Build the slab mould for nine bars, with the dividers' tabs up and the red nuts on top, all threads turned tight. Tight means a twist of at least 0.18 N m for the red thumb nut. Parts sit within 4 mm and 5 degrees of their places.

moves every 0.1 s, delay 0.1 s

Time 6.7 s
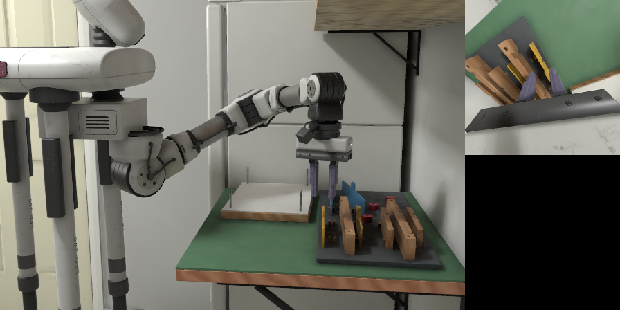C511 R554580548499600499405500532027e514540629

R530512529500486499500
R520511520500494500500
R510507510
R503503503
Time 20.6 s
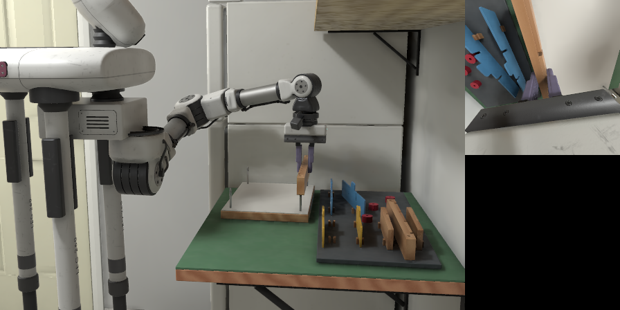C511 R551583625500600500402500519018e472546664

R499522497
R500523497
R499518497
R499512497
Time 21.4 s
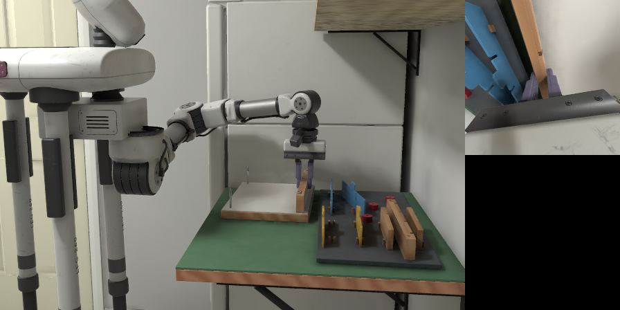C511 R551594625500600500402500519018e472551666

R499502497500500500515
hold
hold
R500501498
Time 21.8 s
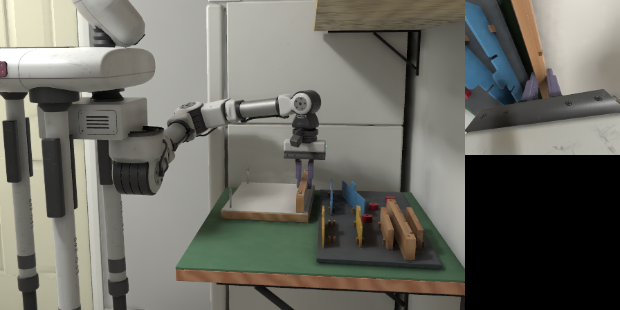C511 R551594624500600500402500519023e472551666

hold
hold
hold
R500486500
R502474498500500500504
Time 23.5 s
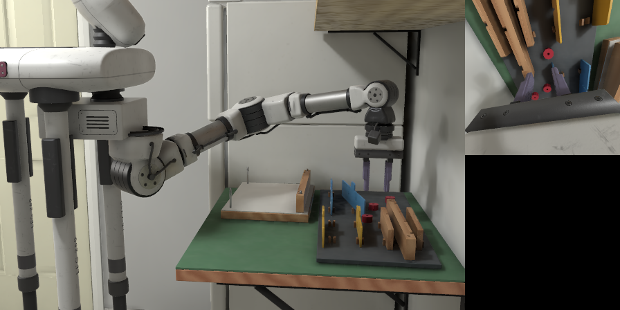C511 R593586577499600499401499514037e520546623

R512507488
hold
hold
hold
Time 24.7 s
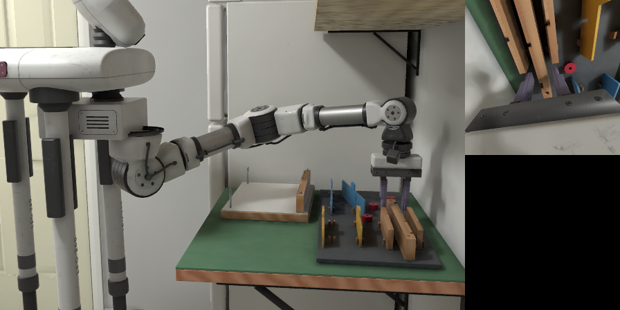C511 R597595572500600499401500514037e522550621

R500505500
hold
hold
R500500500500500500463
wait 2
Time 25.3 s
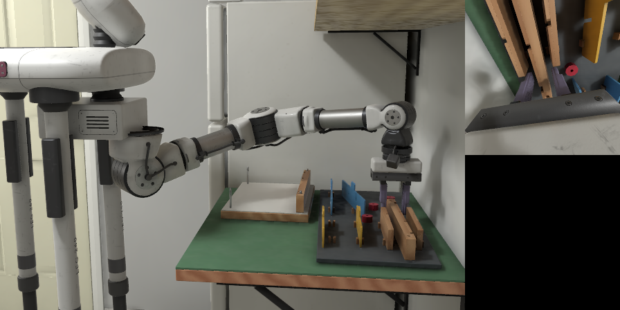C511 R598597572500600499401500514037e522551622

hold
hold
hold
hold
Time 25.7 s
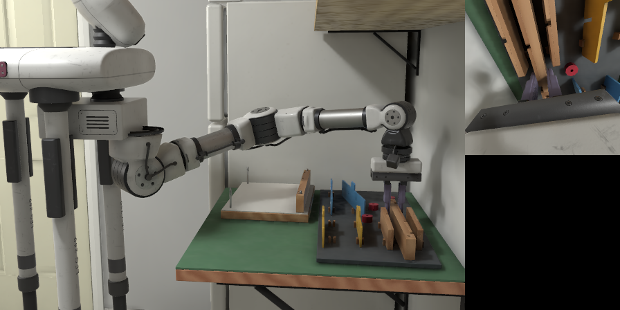C511 R598597572500600499401500514018e522551622

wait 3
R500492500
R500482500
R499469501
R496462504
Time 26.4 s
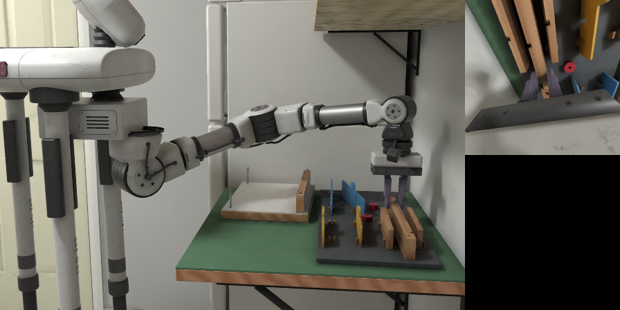C511 R597589572500600499401500514019e522547620

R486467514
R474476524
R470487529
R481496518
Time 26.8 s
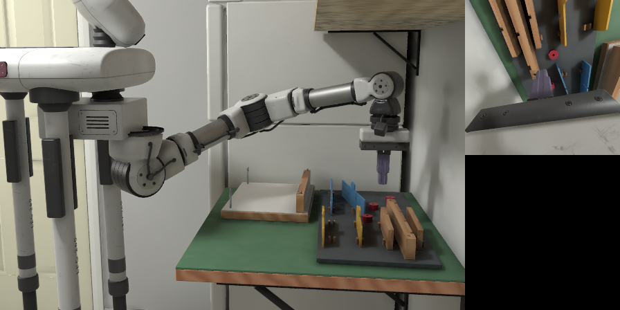C511 R588578581501600500401501514000e514541630

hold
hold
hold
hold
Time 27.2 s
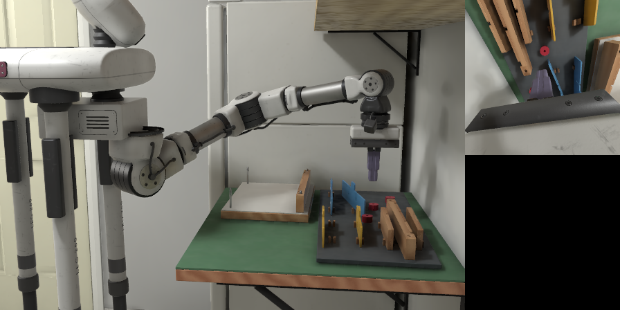C511 R587579582500600499401500514000e513541631

R502502489500500500524
R505504476
R509508462
R511511453
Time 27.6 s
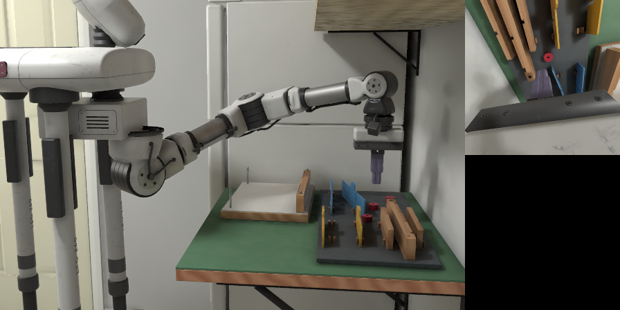C511 R588580576500600499401500514000e515542628

R512513448
R511514449
R508514461
R506512474
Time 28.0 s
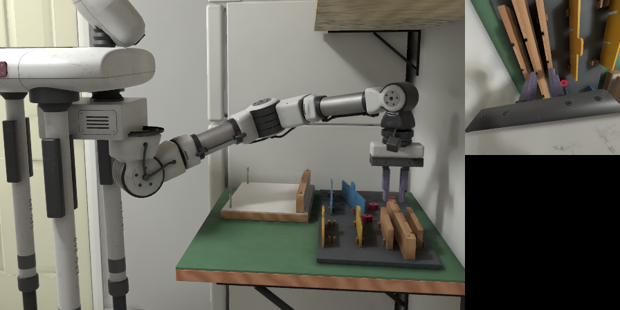C511 R593586552500600500401500514024e525545610

R503507488
R501502496
hold
hold
R500507500
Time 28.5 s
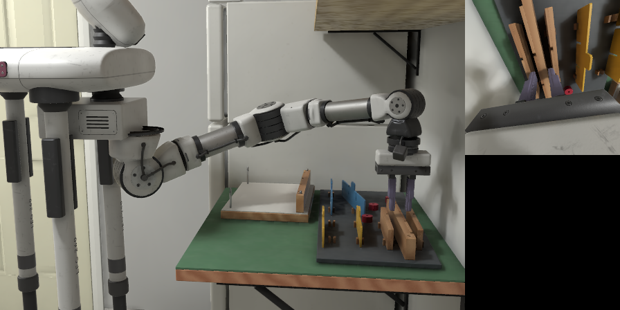C511 R594588549500600499401500514024e526546608

R500513500
R500516500
R500515500
R500513500
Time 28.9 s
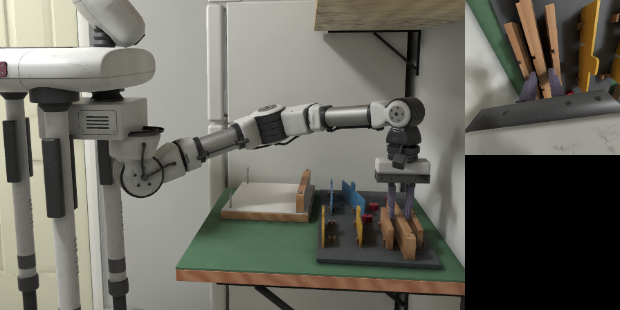C511 R594593549500600499401500514024e527548609

R500510501
hold
R501501500
R501500499500500500476
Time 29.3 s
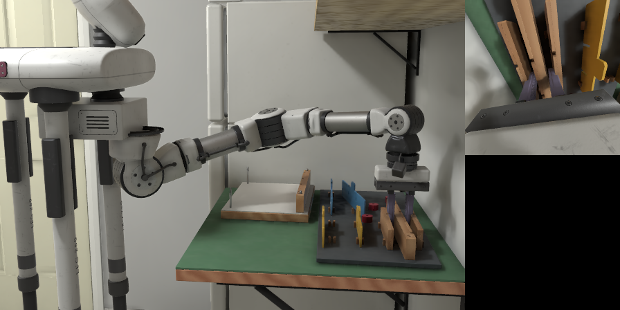C511 R594597549500600499401500514024e527550609

R500500500
hold
hold
hold
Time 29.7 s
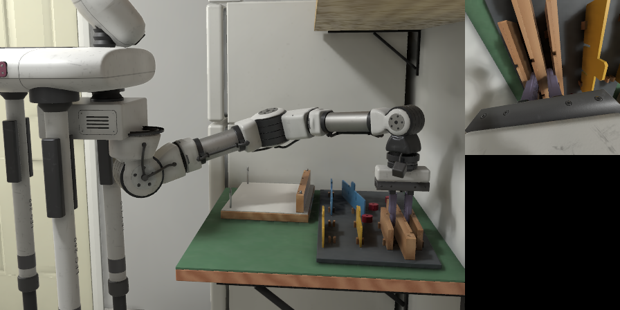C511 R594597549500600499401500514018e527550609

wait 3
R500492500
R500482500
R499469501
R496462504
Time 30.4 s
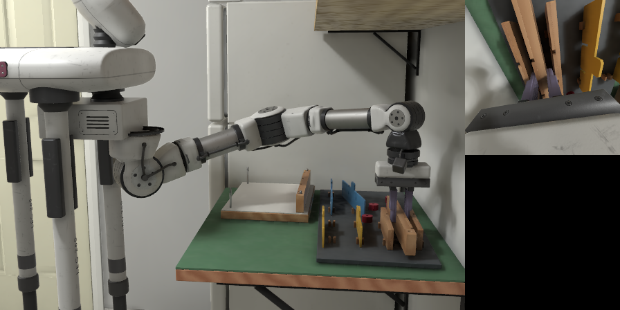C511 R594592549500600499401500514018e526547608

R485466513
R474476524
R464486535500501500500
R458493540
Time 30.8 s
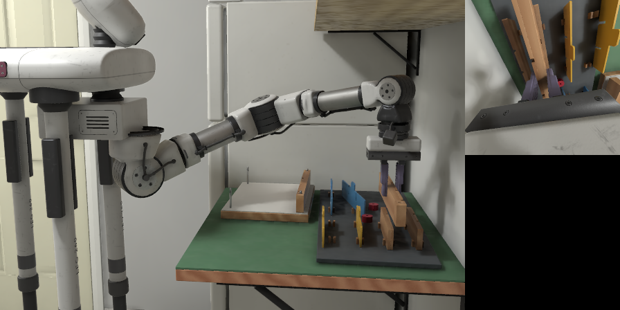C511 R586579557501600499401501514018e519540620

R455497542
R455499542
R455499542500501501500
R455498542
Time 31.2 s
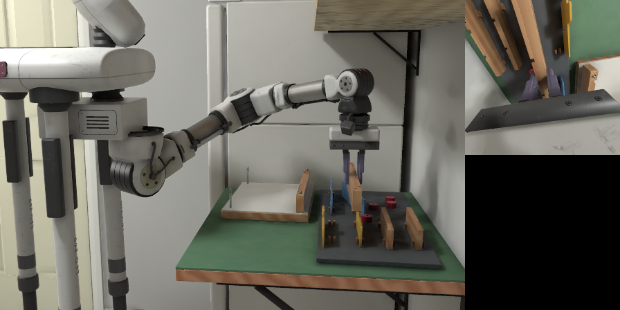C511 R567578575501600500401501515018e503539641

R454498542500501501500
R455499542
R455499542500501501500
R455499542
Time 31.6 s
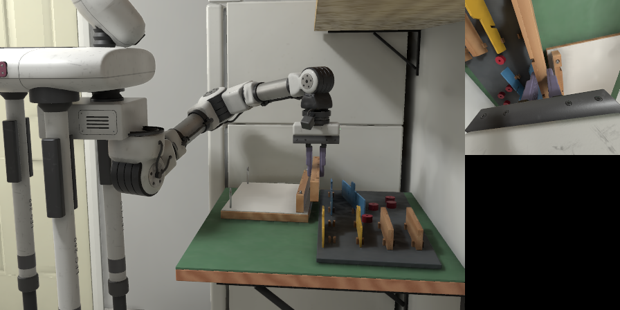C511 R550577591501600500401501516018e488540654

R455498543
R454498543500501501500e436499520
R454499542e433498515
R454499541e432499509
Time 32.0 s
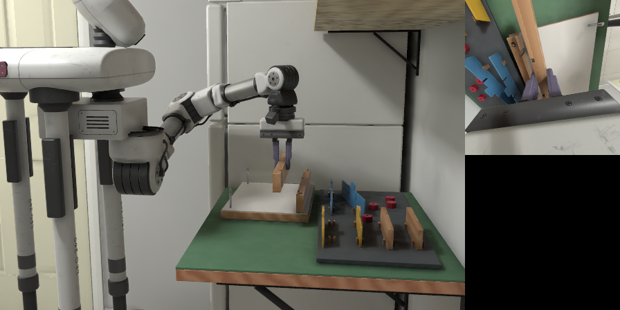C511 R529577611500600500402500518018e457543667

R456499541e433502504
R459501539500501501500e436500498
R468505530e447499495
R478508520e465501495
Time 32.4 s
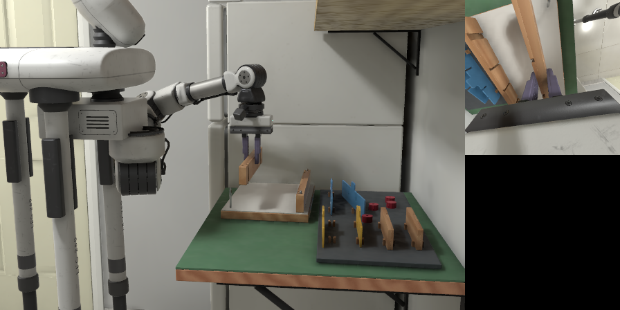C511 R512577626500600500402500519018e435543667

R489506510
hold
hold
hold
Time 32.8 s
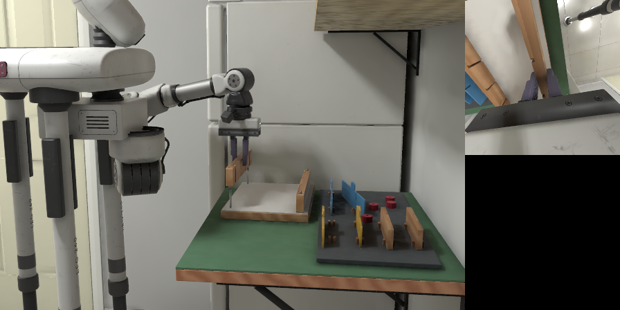C511 R507579632500600500402500519018e426544666

R500502500
R500504500
R500505500
R500505500
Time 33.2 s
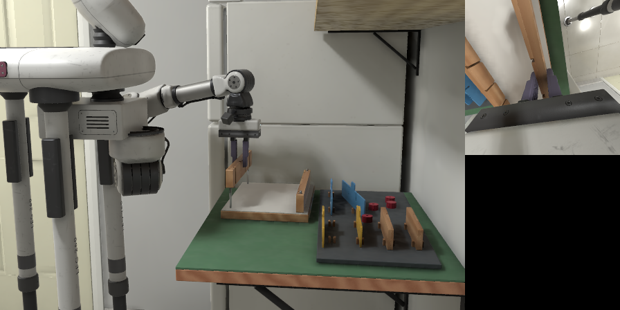C511 R507580632500600500402500519018e426545666

R500505500
R500505500
R500504500
hold
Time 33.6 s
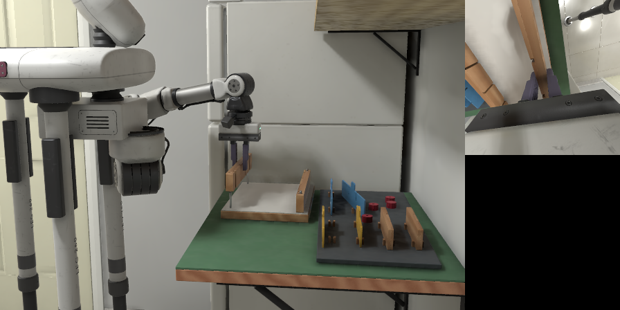C511 R507583632500600500402500519018e426546667

hold
hold
R500507500
R500516500
R500522500
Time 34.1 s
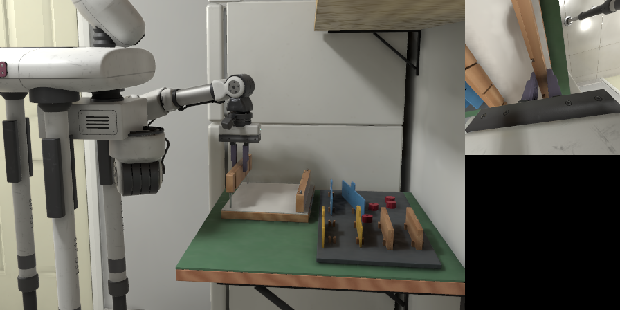C511 R507585632500600500402500519018e426548667

R499522500
R500517500
R500511500
R500505500
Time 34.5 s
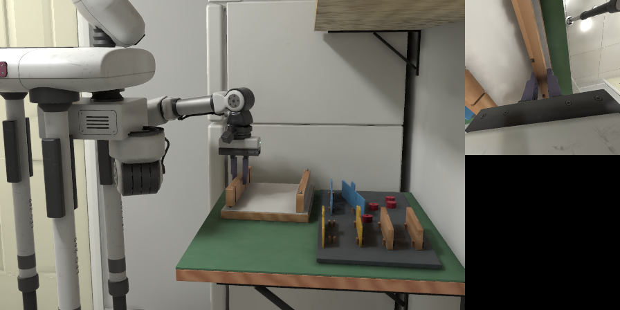C511 R507594632500600500402500519018e425552668

hold
R500501500500500500500
hold
R500501500500500500515
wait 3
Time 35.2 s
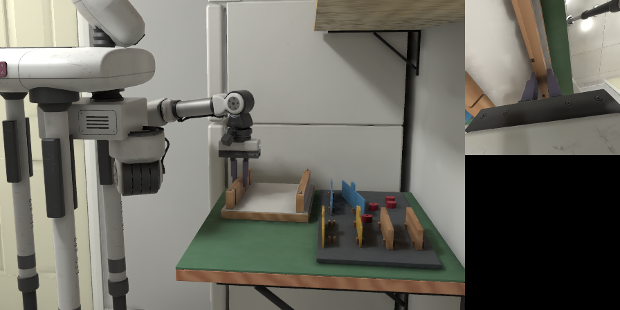C511 R507594632500600500402500519018e425552668

hold
hold
hold
hold
R500488500
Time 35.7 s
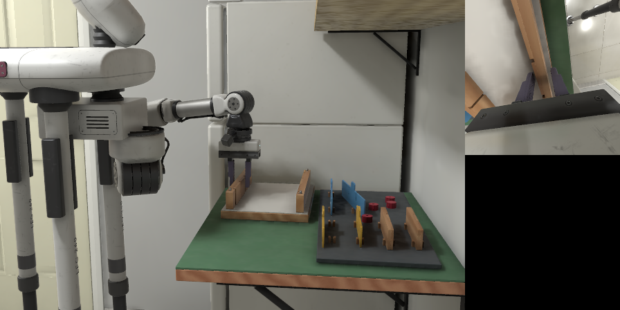C511 R507594632500600500402500519033e425552668

R502476498
R510473489e515479497
R520476479500500500496
R530485469
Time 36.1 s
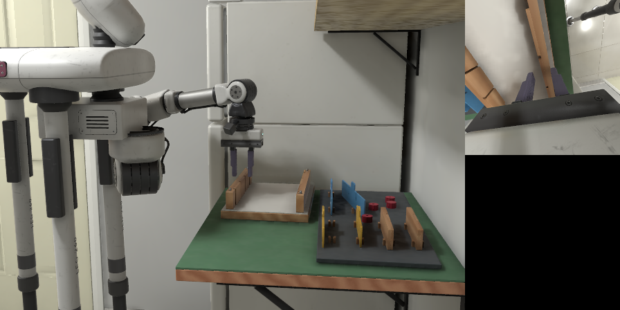C511 R511584627500600500402500519033e432544667

R538494461
R541500457e561485494
R542501456e565497493
R542501456499499499500e564499488
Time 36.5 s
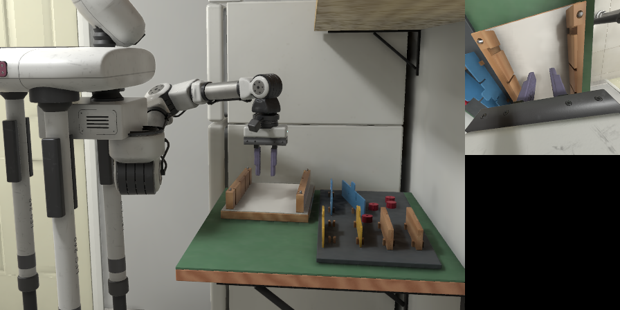C511 R528582609500600500402500519029e458538665

R542502456
R542501456e561502479
R542501456e561508476
R542503456
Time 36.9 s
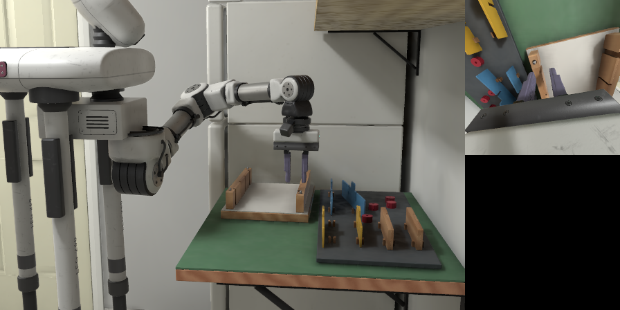C511 R546583590500600499402500518029e484538655

R542503457500499499500
R542501457
R543501457
R543502457
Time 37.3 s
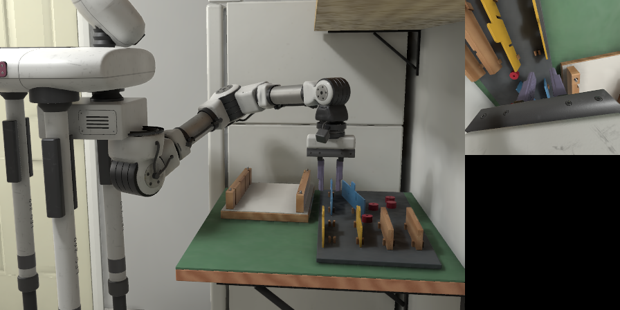C511 R562583573500600499401500517029e500537643

R542502457
R541504458500499500500
R538506461
R529510471500500499500
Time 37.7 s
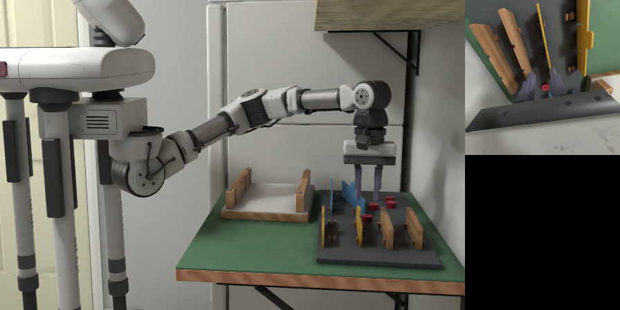C511 R581585552499600499401499516029e520540618

R519513482
R510509492
hold
hold
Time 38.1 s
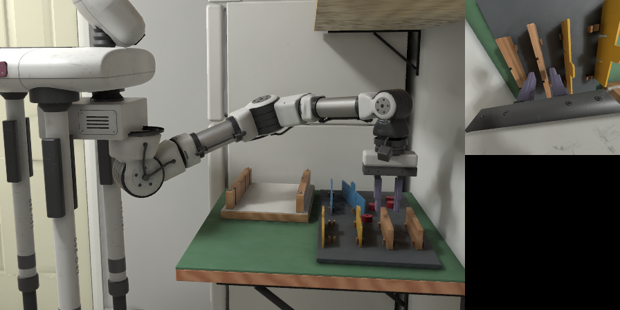C511 R586588547500600499401500516029e524542612

hold
hold
R500507500
R500514500
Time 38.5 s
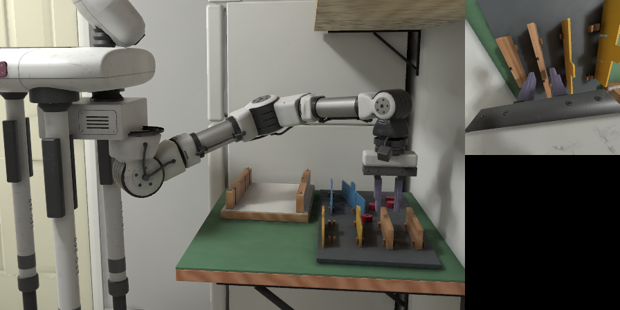C511 R586589547500600499401500516029e524543612

R500517500
R500516500
R500512500
R500509500
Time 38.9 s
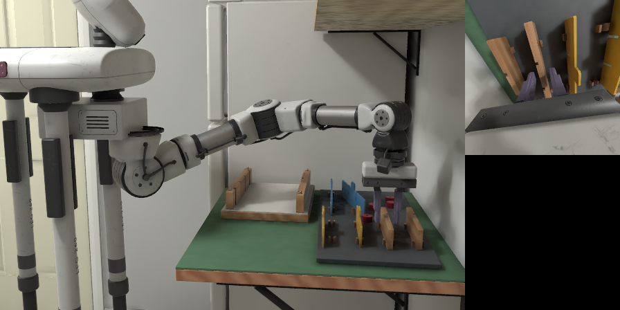C511 R586595547500600499401500516029e524545613

R500505500
hold
hold
R500500500500500500471
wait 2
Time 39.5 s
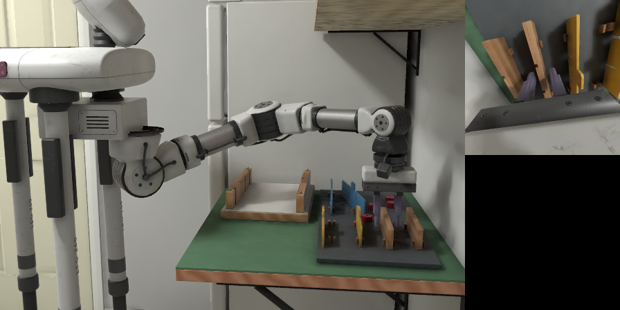C511 R586597547500600499401500516029e524546613

hold
hold
hold
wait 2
R500491500
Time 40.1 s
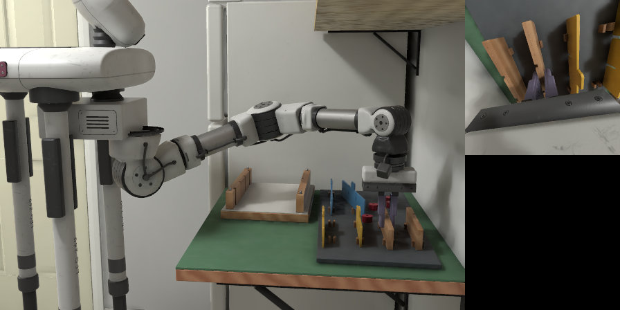C511 R586597547500600499401500516010e524546613

R500480500
R497467502
R493460506500498500500
R481466516500492500500
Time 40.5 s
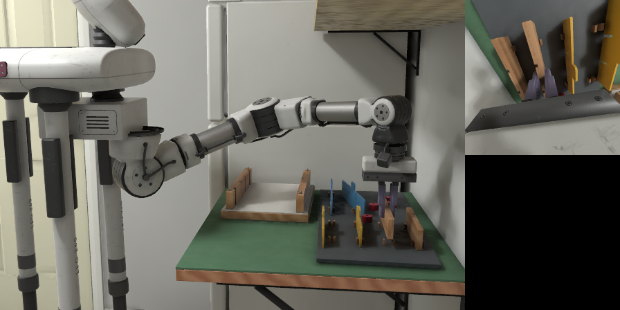C511 R585587548500600499401500516010e522540613

R468478526500485500500
R459489534500475500500e472492545
R455495537500466501500e469497547
R454499538500462501500e465498546
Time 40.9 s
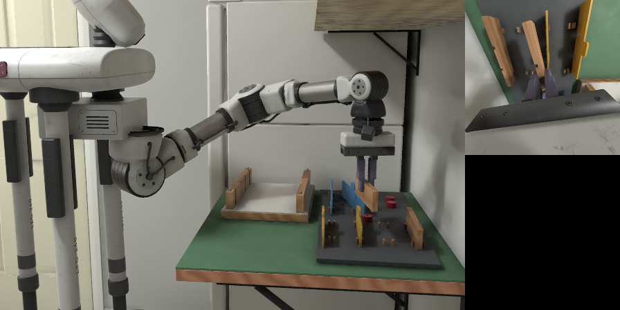C511 R574578558501600499400501494010e514536625

R453499538500462501500e463502544
R453498538500462501500e458499541
R453498538500461501500e453496538
R453498538500461500500e454504536
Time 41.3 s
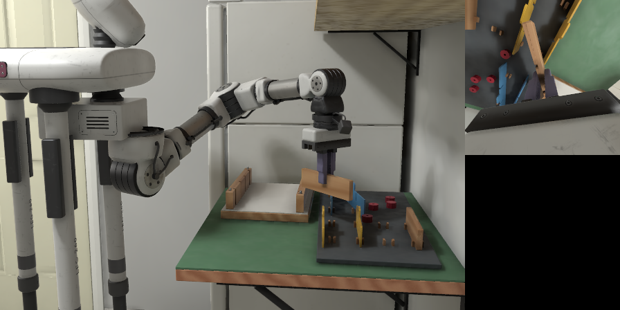C511 R551578576500600500423500436010e493535648

R453499538500462500500e449504533
R453500538500465501500
R455502536500469501500e444503524
R464507528500479501500e458512520
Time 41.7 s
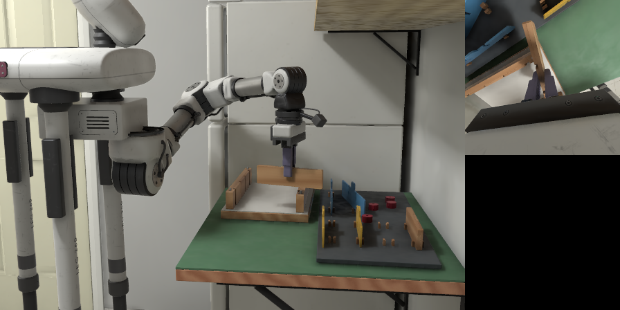C511 R531577592501600500467500406010e469536661

R476512519500490501500
R488509510
hold
hold
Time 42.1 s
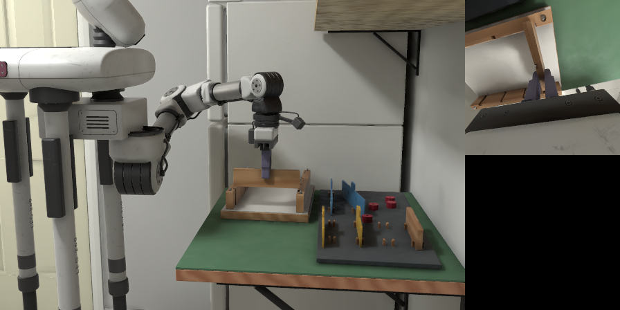C511 R523581600500600500481500402010e462540664

hold
R501502500
R501504499
R500505499
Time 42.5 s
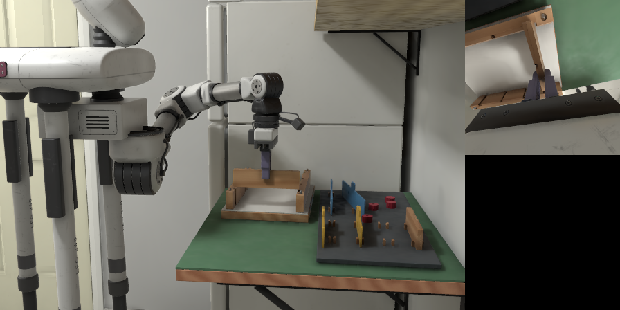C511 R523582599500600500481500402010e462540664

R500505500
R500506500
R500506500
R500504500
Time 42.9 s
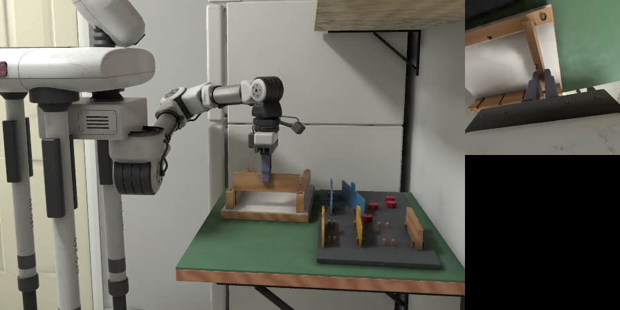C511 R523584599499600500481500402010e462541665

hold
hold
hold
R500507500
R500514500
